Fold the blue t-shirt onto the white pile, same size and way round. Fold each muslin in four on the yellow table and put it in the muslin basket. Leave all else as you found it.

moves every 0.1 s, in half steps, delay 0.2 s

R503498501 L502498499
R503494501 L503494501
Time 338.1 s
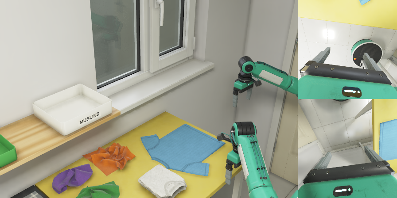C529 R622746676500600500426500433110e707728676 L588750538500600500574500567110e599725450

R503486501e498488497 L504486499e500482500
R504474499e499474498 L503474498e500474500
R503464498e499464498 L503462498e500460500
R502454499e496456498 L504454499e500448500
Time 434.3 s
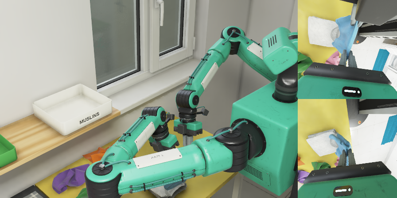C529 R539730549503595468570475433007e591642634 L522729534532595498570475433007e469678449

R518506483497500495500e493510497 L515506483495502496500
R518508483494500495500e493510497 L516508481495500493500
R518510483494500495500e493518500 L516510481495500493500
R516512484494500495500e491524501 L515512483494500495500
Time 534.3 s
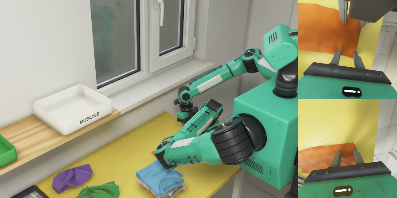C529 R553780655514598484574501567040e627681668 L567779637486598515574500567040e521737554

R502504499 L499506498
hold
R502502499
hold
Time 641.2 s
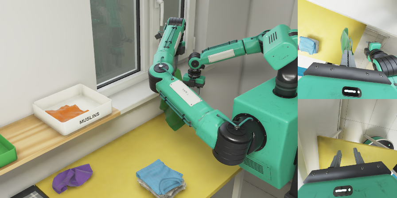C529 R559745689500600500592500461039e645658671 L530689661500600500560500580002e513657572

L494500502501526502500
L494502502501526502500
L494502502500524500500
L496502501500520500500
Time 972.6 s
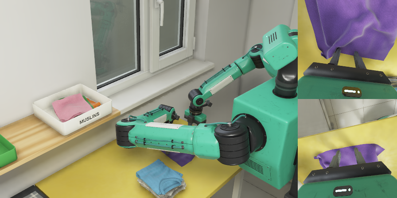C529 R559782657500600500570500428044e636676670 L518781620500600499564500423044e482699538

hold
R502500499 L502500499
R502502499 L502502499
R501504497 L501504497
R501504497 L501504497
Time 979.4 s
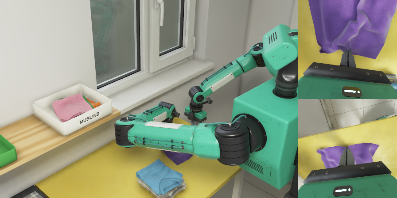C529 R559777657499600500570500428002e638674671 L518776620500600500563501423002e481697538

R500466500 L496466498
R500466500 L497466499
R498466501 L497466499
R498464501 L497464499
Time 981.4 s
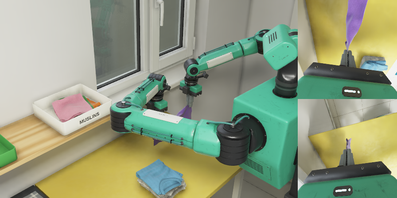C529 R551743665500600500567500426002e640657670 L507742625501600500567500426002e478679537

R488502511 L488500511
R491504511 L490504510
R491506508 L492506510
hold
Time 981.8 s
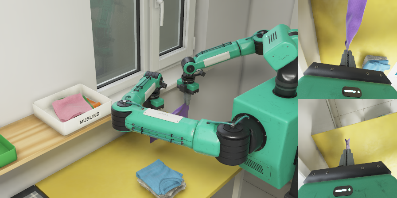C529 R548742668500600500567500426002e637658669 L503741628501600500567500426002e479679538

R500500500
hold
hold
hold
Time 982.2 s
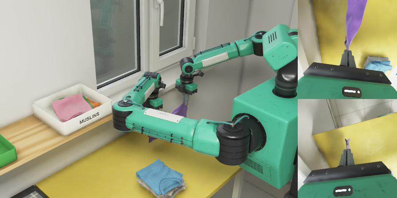C529 R547744669500600500567500426002e636659669 L502742630500600500567500426002e479680539

hold
hold
hold
L501498497
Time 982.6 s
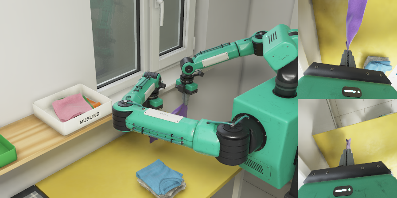C529 R547744669500600500567500426002e636659669 L502742630500600500567500426002e479680539

hold
hold
hold
hold
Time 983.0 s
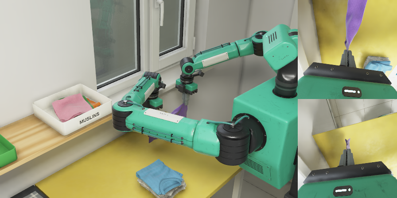C529 R547744669500600500567500426002e636659669 L502742630500600500567500426002e479680539

hold
hold
hold
hold
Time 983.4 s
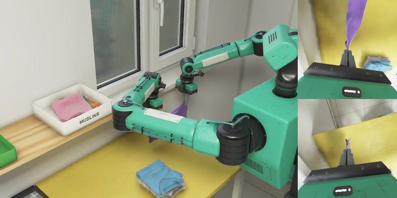C529 R547744669500600500567500426002e636659669 L502742630500600500567500426002e479680539

R502504496501500502500 L502504496502500503500
R504510495504500502500e497502499 L503510493
R507514495505500504500 L504516492505500504500
R507514493506500505500 L506518491506500505500e498502497
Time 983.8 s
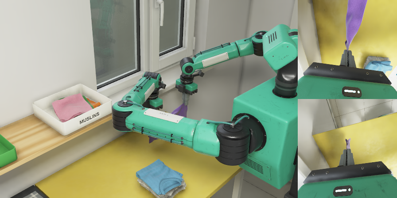C529 R547744669499600500567501426002e636659669 L502743630499600501567501426002e479680539

R509518492506500505500 L508518490506500505500
R512518492506500505500 L509516489506500505500
R512520489506500505500 L510520486506500505500
R513520487506500505500e506500501 L511520485506500505500
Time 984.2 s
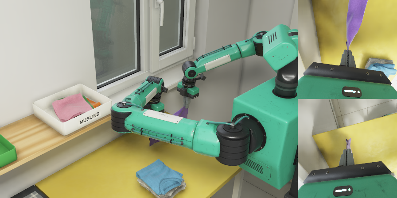C529 R548748668496600505567506426002e638659670 L503747628496600505567506426002e478680537

R515520483507500507500 L515520483506500505500
R516520481507500507500 L516520481506500505500
R520520479506500505500 L517520479506500505500
R520520479506500505500 L519520478506500505500
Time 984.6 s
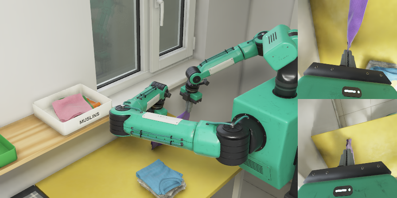C529 R551753666492599509567513427002e640660670 L506751625491599509567512426002e477682534

R519522478507500507500 L521522478508500504500
R519522478507500507500 L521524478509500506500
R520522476506500505500 L519524478507500507500
R520524476506500505500 L519522478506500505500
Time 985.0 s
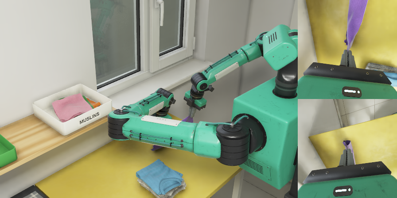C529 R555758661487598514566519427002e643661671 L510756621487598514566519427002e476685531

R520524479507500507500 L519524478506500505500
R520524479507500507500 L520526476507500507500e499510496
R520524476507500507500 L520524476507500507500
R520524476507500507500e511526505 L521520478507500507500
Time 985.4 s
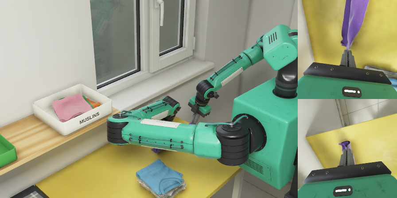C529 R559763657482596519565526429002e645664671 L513762616483597519565526429002e475688529

R520522476507500507500e515544504 L521522478506500505500
R520520479507500507500 L521522478506500505500
R520522479506500505500 L520522476506502505500
R519518478506500505500 L519518478506502505500
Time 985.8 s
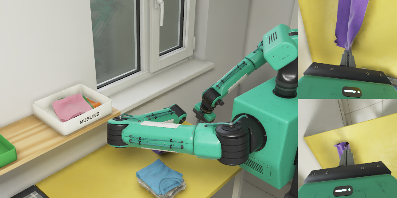C529 R563769652477594525563533430002e648670672 L518767612478594525564533430002e475691528

R519518478506500505500 L519518478506500505500
R520518479505500504500 L517518479505500504500
R518518480505500504500 L518516480505500504500
R516516481505500504500 L518514480505500504500
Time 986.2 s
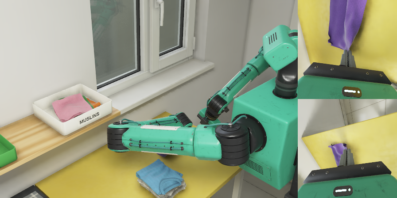C529 R567773647473592529562539432002e650675673 L522772607474592529562539432002e475695527

R516514481505500504500 L516514481505500504500
R516512481503500505500 L515512483503500505500
R513510484503500505500 L513510484502500503500
R511508485 L513510487504500502500
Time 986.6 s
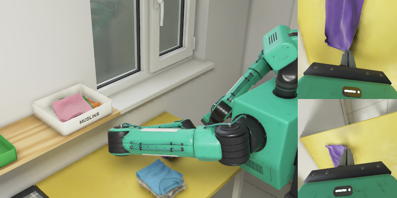C529 R571777643471590532561543433002e651680673 L525776603471590532561543433002e476699526

R511508488504500502500 L511508488504500502500
R510506490 L509506489
R505504494 L506504491501500502500
hold
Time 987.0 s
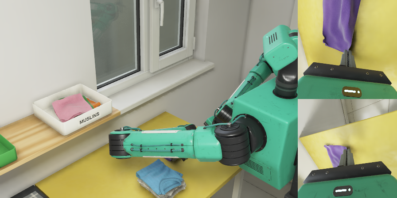C529 R574780641469589534560546434002e652684673 L528778600469589535560546434002e476702525

R501498497
R501496497501500502500
hold
hold
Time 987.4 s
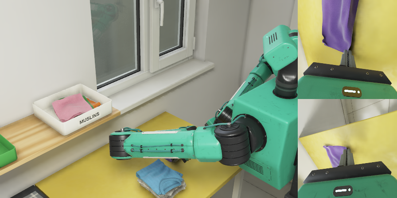C529 R574781640469588535560547435002e652684672 L529779599469588535559547435002e477703525

R502500499
R504500499 L499500496e501496502
R504500499 Le501496502
R504500499 L501500494
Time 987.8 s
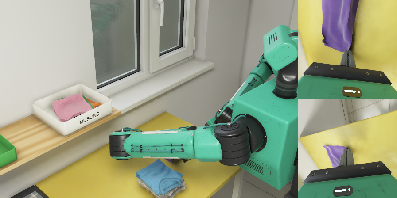C529 R574781640468588535559547435002e652685672 L529779599469588535559547435002e477703525

R503500498
L501498497
hold
hold
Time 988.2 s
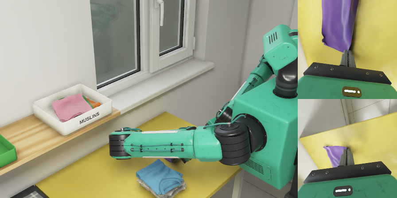C529 R575781640468588535559547435002e653685672 L529780599469588535559547435002e477702525

R502498499500500500540 L499498498500500500540
R502498499500500500540 L501498497500500500540
R502498499500500500540 L502498499500500500535
R504502495499500498522
hold
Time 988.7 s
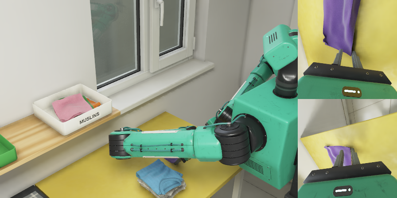C529 R574780641467588536559548435034e653684673 L528778600468588536559548435040e476702525

hold
hold
hold
R511510485 L509508489
R519504478 L515500483
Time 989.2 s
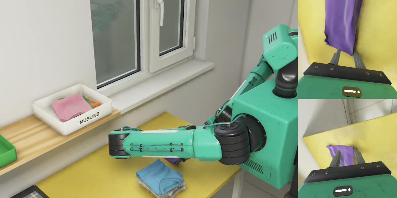C529 R574779642467587536559549436043e653684673 L527778600468588536559548435044e476701525

R525494473 L520492476
R521480478495498493500e501480502 L520480479498498497500
R511468488494494492500 L514470488498492494500
R503462493494488487500e509466503 L512468492498488489500
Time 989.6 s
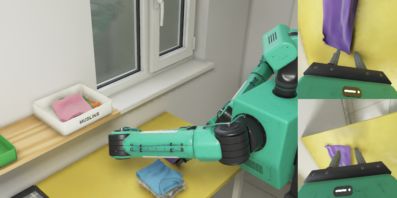C529 R576779639468588536559548435046e654684673 L530778597469588535559547435045e476702525

R501460497493486486500e514478500 L510466493498486489500
R501462497493484486500e511472502 L511464495497484488500
R502470499493482486500 L512468499498480487500
R494476502493478486500 L509476503499478488500
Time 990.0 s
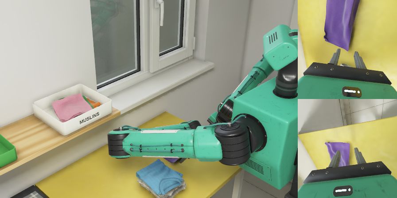C529 R578771637473592529568540438046e656678673 L532771595471591531567542439045e476700524

R487480506494476487500 L508482509500476490500
R481484511494476487500 L510486510503476491500e506502513
R476484514494474487500 L512486511503474491500
R468484517495472489500 L512486514503474491500
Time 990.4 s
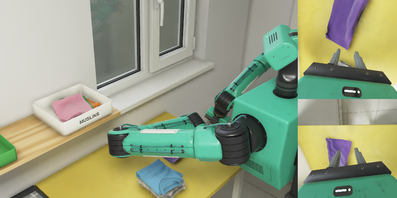C529 R576765638479596520581529448046e656670673 L534765596475593526580535451045e476700526

R465486519494472487500 L513488515503474491500
R459486521494472487500 L514490517502472489500
R456488521494472487500 L516490516502472489500
R455488519494472487500 L515490519503472491500
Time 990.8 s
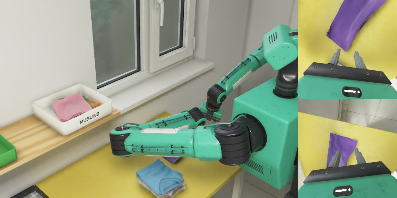C529 R570762642485598511592518465046e651664672 L537762600477595523590530469045e478701529

R458490517494472487500 L515494519503472491500
R460494513494470487500e450500491 L515496519503472491500
R464496508494470487500 L514496517503472491500
R470496502494470492500 L514498517503472491500
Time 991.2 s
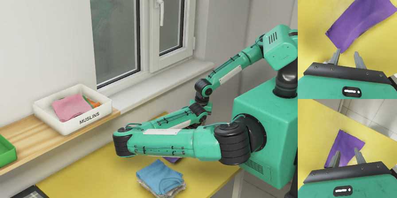C529 R560760647493600504599507485046e642663671 L540761604480596520597522490045e481705533

R473500496494470495500 L513502515504472492500
R474504494492470496500 L513502515505470494500e513512515
R474506494492470496500 L511504516504472495500
R471508493493470497500 L511506516503474493500
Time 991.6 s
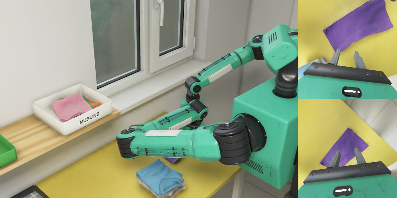C529 R552760648500600498600500508046e634664669 L543761608483597518598515512045e484709536

R473510492492472498500 L510508515503474493500
R473512489492472498500e466520489 L510510515504474495500
R475512488493474497500e465518488 L510510515504474495500
R474512486493474497500e461522486 L510510515504476495500
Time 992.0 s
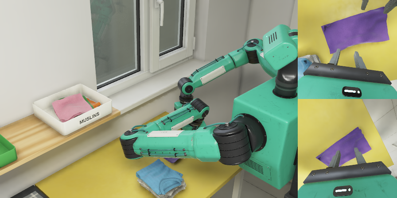C529 R546762647505600492595498531046e627669668 L545763612484597517594510533045e487712539

R477516487494476499500 L510512515504478495500
R478516486494478499500 L509512513504478495500
R480514485496478498500 L506512513502478496500
R483516485496480498500 L507512510502482496500
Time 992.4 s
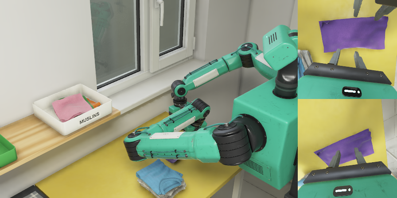C529 R540766644508599488587499549046e620673665 L547765616485598516587505550045e491716541

R483514485494482499500 L507512510502484496500
R484512487494484499500 L506512508502484496500
R488512486496486498500 L506510508503486498500
R494506492499492498500
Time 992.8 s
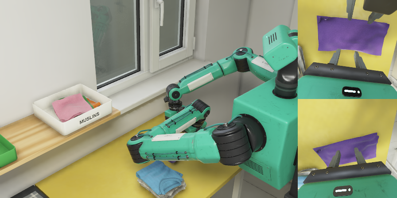C529 R536769642512598485579500562046e614678662 L549768618486598515578502562045e494720542

hold
L502498499500500500500
hold
R502500499
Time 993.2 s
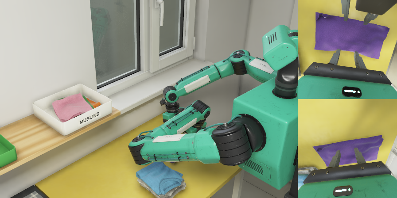C529 R534771640514598484574500567046e611680661 L549770620486598515574500567045e495722543

R499504498 L501502497
R501506497 L502506499
R501510497 L502512499
R502514499 L503514498
R501516497e492508496 L503516498e502502499
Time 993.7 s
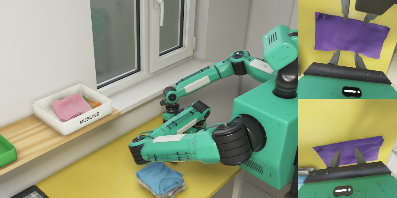C529 R534772640514598484574500567046e611681661 L549771620486598515574500567045e495722543

R501516497 L503518501
R501518497 L501518502
R501518497 L502518499
R501516497 L502516499
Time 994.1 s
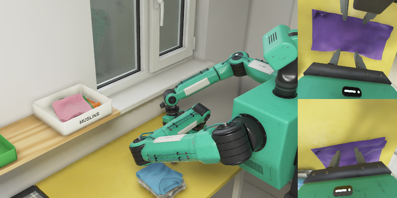C529 R534776640514598484574500567046e610682660 L550775620486598515574500567045e496723543

R502514496 L503514498
R501512497 L502512499
R501508497 L502508499
L502504499
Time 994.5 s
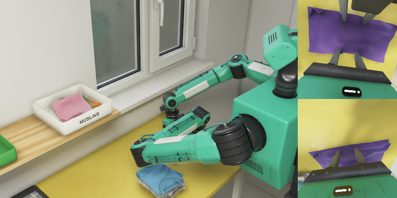C529 R534780639514598484574500567046e609685659 L550779620486598515574500567045e497725542

hold
hold
R501500497 L501500497
R501504497 L501504497
R502506499 L502506499
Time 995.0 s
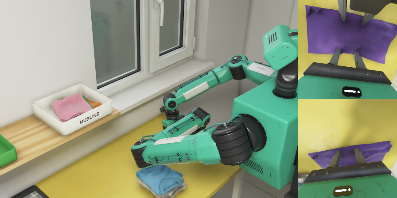C529 R534781639514598484574500567046e609686659 L550780620486598515574500567045e497725542

R502504499 L500504500
R502504499
hold
hold
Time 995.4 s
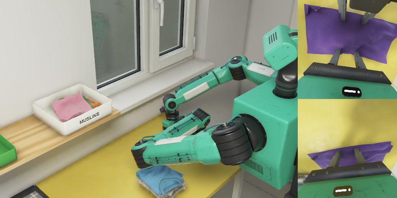C529 R534782639514598484574500567046e609686659 L550781620486598515574500567045e497726542

R502504499500500500497 L501500497500500500497
R502504499500500500508
R502504499500500500508 L500500500500500500497
hold
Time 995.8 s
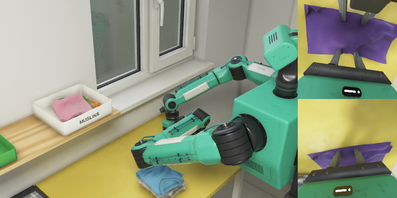C529 R534782639514598484574500567043e609686659 L550781620486598515574500567042e497726542

R502504499500500500497 L502500499500500500497
R502504499500500500508
R502504499500500500497 L502500499500500500497
hold
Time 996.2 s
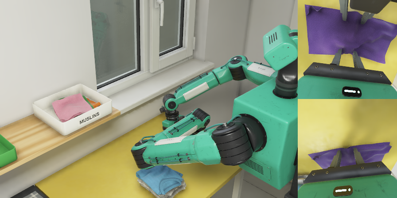C529 R534782639514598484574500567040e609687659 L550781620486598515574500567036e497726542

R502504499500500500497 L500500500500500500497
hold
R502504499500500500497 L502500499500500500497
hold
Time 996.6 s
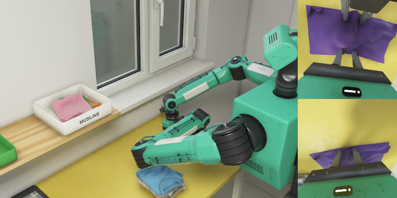C529 R534782639514598484574500567034e609687659 L550781620486598515574500567031e497726542

R502504499500500500497 L501500497500500500497
hold
R503504498500500500497 L500500500500500500497
hold
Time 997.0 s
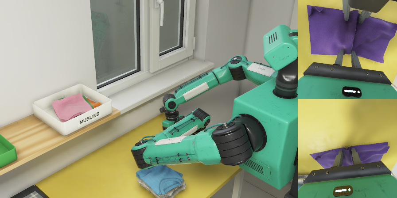C529 R534782639514598484574500567028e609687659 L550781620486598515574501567025e497726542

R502504499500500500497 L500500500502500499497
hold
R503504498500500500497 L501500497500500500497
hold
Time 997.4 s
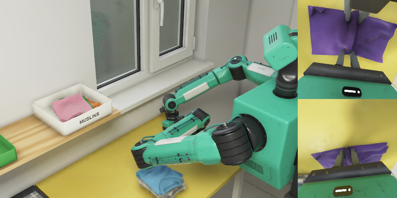C529 R534782639514598485574500567022e609686659 L550781620486598515574500567019e497726542

R502504499500500500497 L502500499500500500497
hold
R503504498500500500497 L500500500500500500497
hold
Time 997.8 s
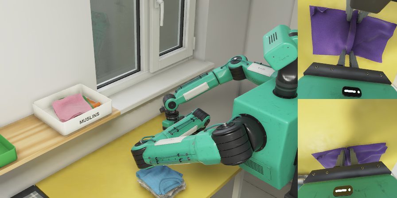C529 R534782639514598485574500567017e609686659 L550781620486598515574500567013e497726542

R502504499500500500497
hold
R503504498
hold
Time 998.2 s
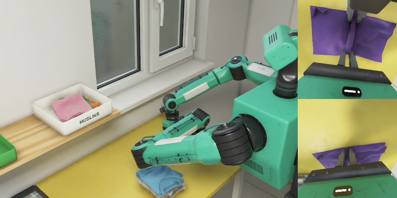C529 R534782639514598485574500567012e609686659 L550781620486598515574500567011e497726542

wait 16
R503504498499500498494 L502500499500500500494
R503504498499500498494 L502500499500500500494
R502504499500500500495
R502504499500500500495
hold
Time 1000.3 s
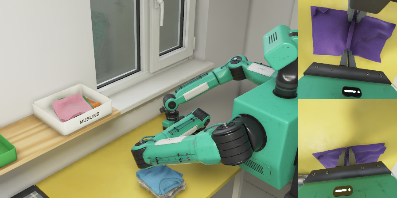C529 R534782639514598484574500567009e609687659 L550781620486598515574500567004e497726542

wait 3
R502498499 L500494500
R502492499e496492498 L500488500
R502484499 L502482499
R502478499 L501478497
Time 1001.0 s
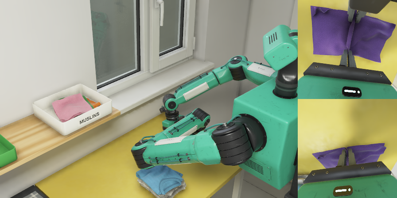C529 R534782639514598484574500567008e609687659 L550781620486598515574500567004e497726542

R502476499 L501478497
R499474498 L499476498
R499472498 L499474498
R499470498 L499472498
